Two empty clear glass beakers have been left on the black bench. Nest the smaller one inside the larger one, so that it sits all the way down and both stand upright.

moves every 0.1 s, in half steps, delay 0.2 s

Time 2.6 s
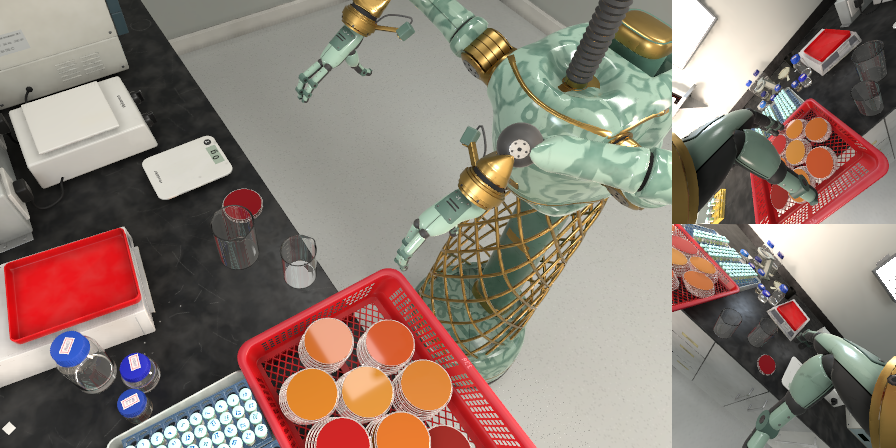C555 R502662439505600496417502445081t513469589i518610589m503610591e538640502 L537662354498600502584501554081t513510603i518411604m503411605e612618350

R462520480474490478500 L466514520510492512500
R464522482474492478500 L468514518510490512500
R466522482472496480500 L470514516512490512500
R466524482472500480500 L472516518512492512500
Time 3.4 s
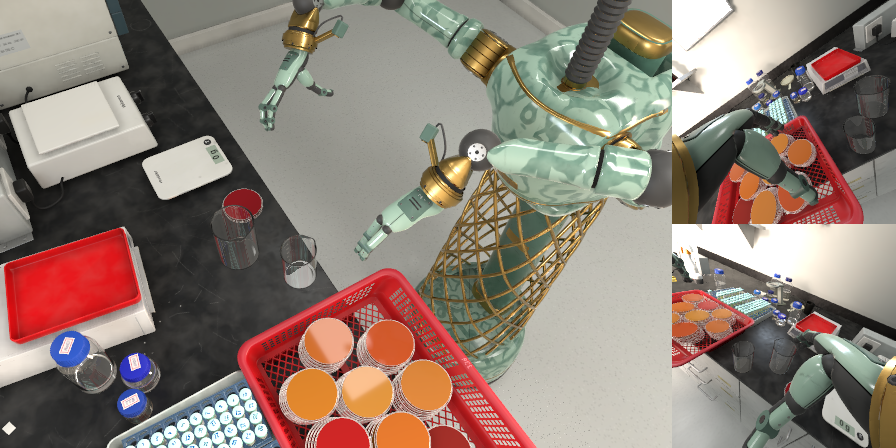C555 R487671431535586462423503436081t513469589i518610589m503610591e532645496 L522668363482597515576504565081t513510603i518411604m503411605e602620353

R470534484472516484500 L474522516510490512500
R474536484474520486500 L474524516510490512500
R476536486476524488500 L474524516510492512500
R476536486478526488500 L474526516510492512500
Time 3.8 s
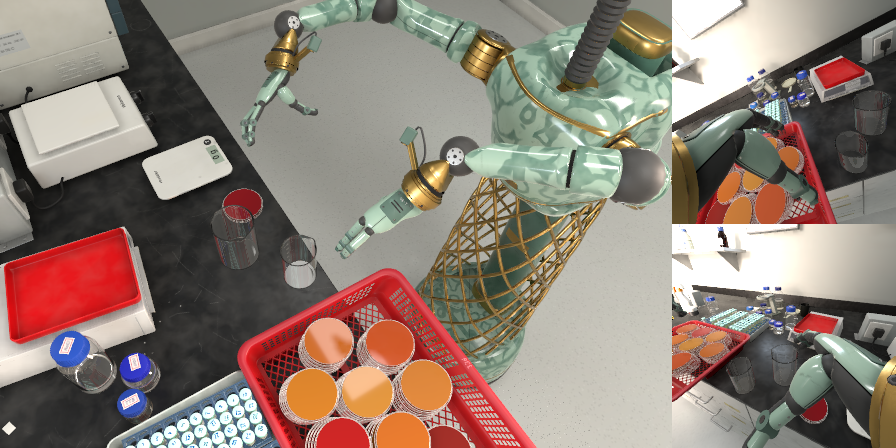C555 R478679426541568439416501445081t513469589i518610589m503610591e528652492 L514673367471593521570505572081t513510603i518411604m503411605e595623356

R478538486480528490500 L476528516510490512500
R480538484482530492500 L476528514512490512500
R482538484484532492500 L476530514512490512500
R484538486488532494500 L478530514510490512500
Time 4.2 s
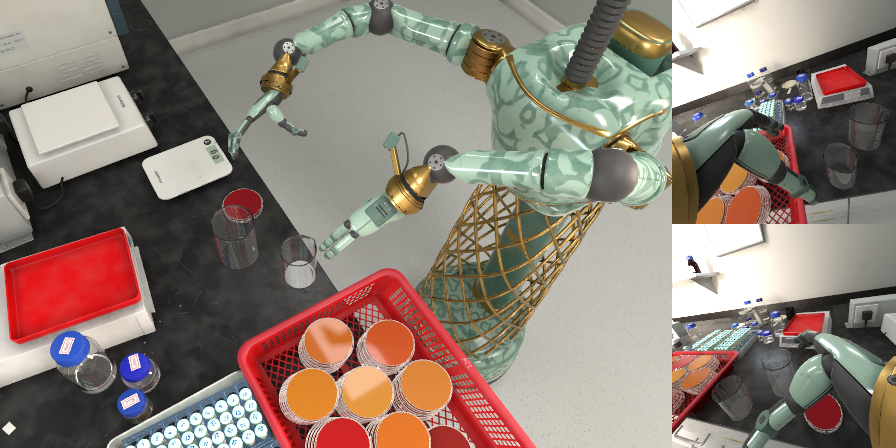C555 R472686422534554423408501460081t513469589i518610589m503610591e527657492 L507678371463589526565505576081t513510603i518411604m503411605e591625359

R484538486490534496500 L478532514510490512500
R486536486492536498500 L480532514510492512500
R488536486494536500500 L482534512510492512500
R490536484496536500500 L482536510510490512500
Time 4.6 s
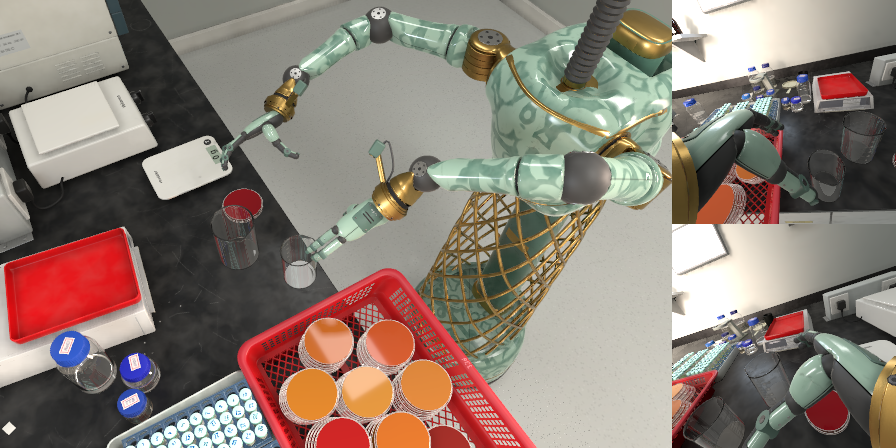C555 R467694419515544412401502484081t513469589i518610589m503610591e528662492 L501685374453583530558504581081t513510603i518411604m503411605e585630361

R490538484498536500500 L482536512510490512500
R492534486500534502500 L486534510510490510500
R496532488502530504500 L490532508510492510500
R500526490502524504500 L494526506508494508500
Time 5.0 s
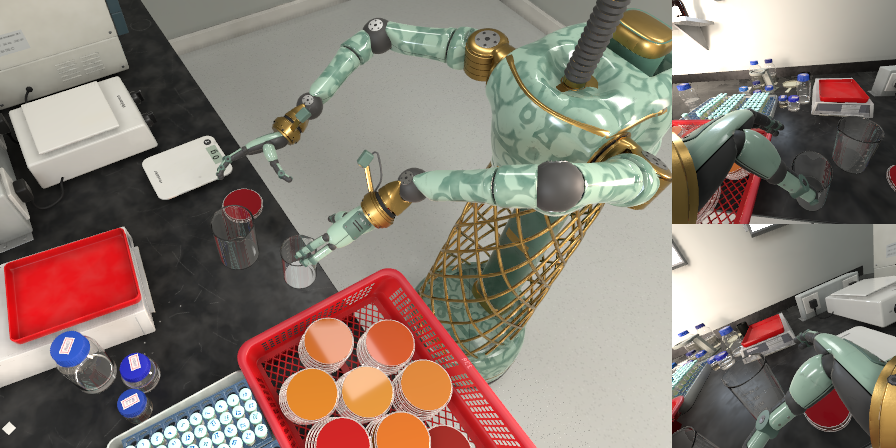C555 R463703415491541409401503511081t513469589i518610589m503610591e527667489 L495692377444576532553502585081t513510603i518411604m503411605e580637363

R502518492502518502500 L496520504504494506500
R504508496502510502500 L500512504502496504500
R504502498
L506500500
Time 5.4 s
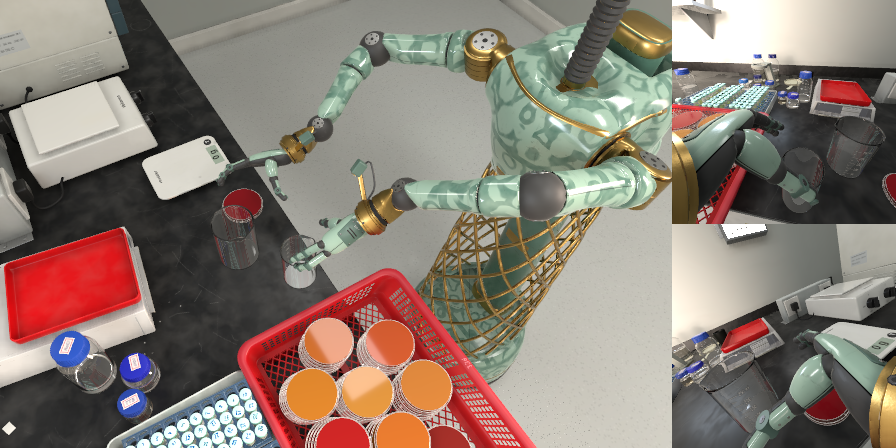C555 R461709413473542413405500530081t513469589i518610589m503610591e526671485 L492698379438571533548500588081t513510603i518411604m503411605e577643364

R504498500
hold
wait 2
R506496500 L508500498
R508496500
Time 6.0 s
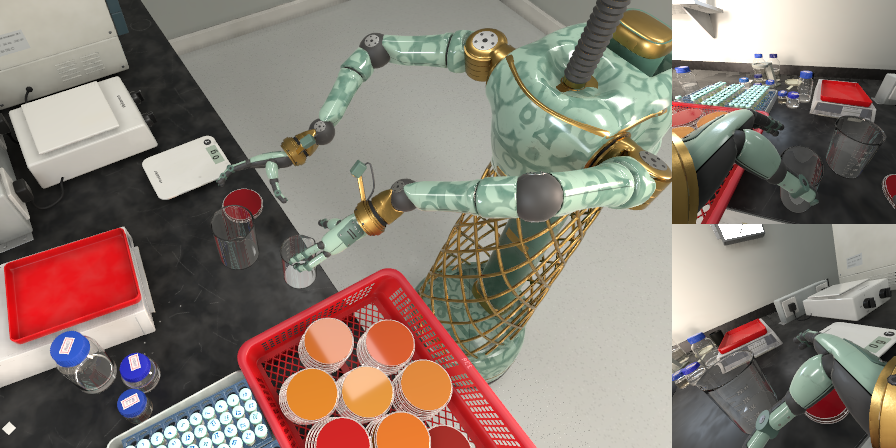C555 R461710413472542414405500531081t513469589i518610589m503610591e526672485 L492699379438571533547500588081t513510603i518411604m503411605e577644364

L508498498
R504498500500502500500
hold
R502500498 L504502500
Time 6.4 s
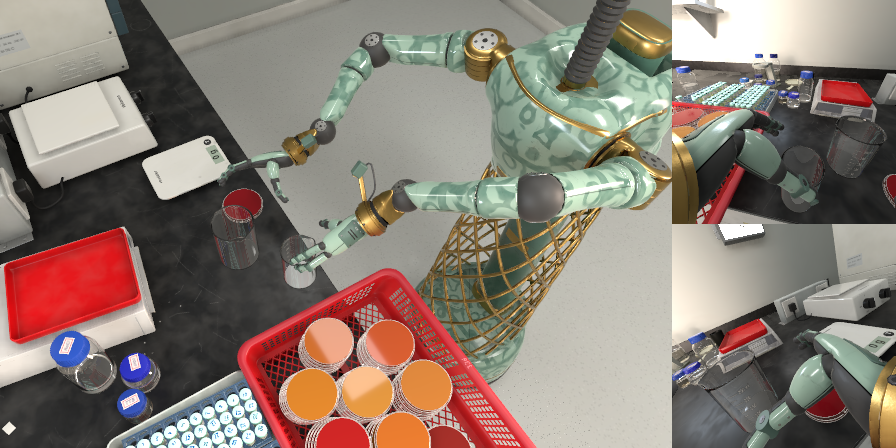C555 R461709413472542414405500531081t513469589i518610589m503610591e526672485 L493699379438571533547500588081t513510603i518411604m503411605e577644364

R500508488 L500508502
R496518476 L494516504
R492526462 L490524504
R488526454 L490530504
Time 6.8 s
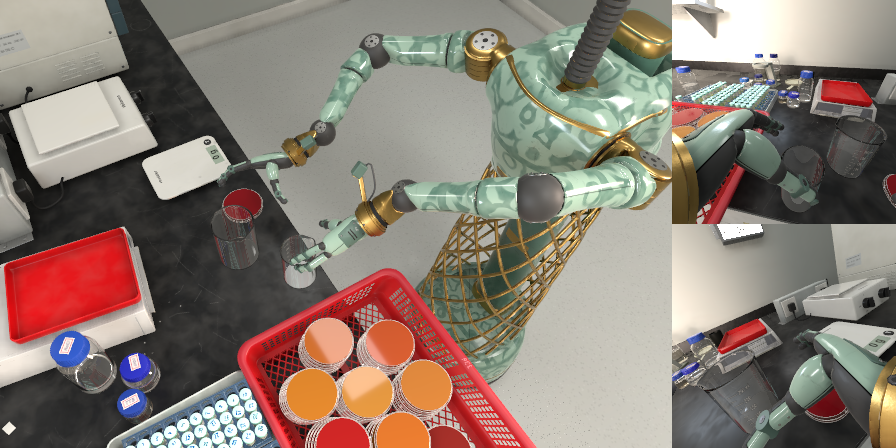C555 R461710412471542414405500532081t513469589i518610589m503610591e526672484 L492700379438571533547500588081t513510603i518411604m503411605e576644364

R488522448 L492532506
R488516448 L494532506
R490510454 L496528506
R494506462t499502502i500497503m500497503 L498522506t500497501i500503501m500503500
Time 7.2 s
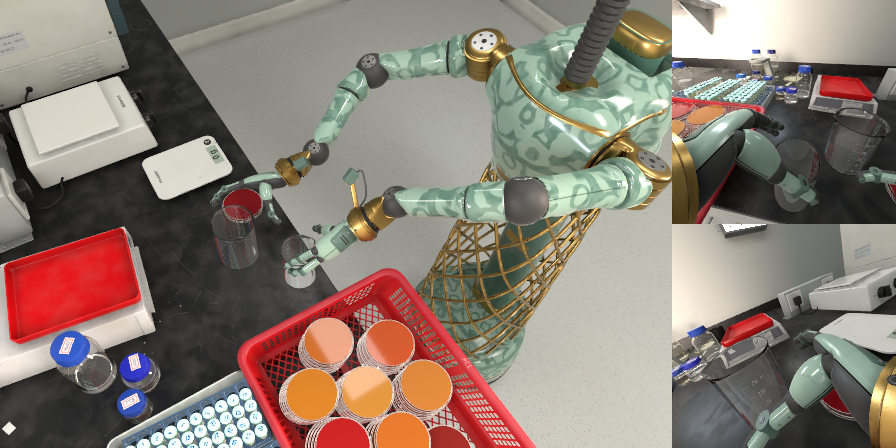C555 R457716401471542414405500531081t513469589i518610589m503610591e524678468 L489707380438571533547500588081t513510603i518411604m503411605e573652368

R496502472t500509507i500489509m500488509 L500516504t500493502i500504501
R498500480t500511509i500489509m500488509 L500512502t500498501i500502501
R502498490t500510507i500494504m500495504 Lt500492502i500506501m500503500
R506498498t500503503 L506502500t499500500i500501500m500502500
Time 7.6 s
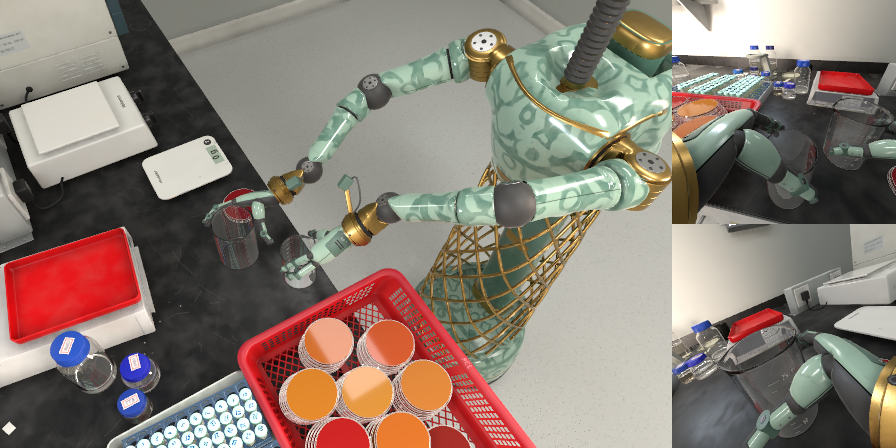C555 R454718393471542414405500532081t513471592i518606593m503607595e525680460 L487711381438571533547500588081t513508604i518414605m503413605e572656370

Rt500498498i500497501m500499500 Lm500501500
Rt500499498i500495503m500496501 Lm500503500
Rt500501499i500494503m500495502 Lm500505500
Rt500500501i500498502m500496503 Lm500505500
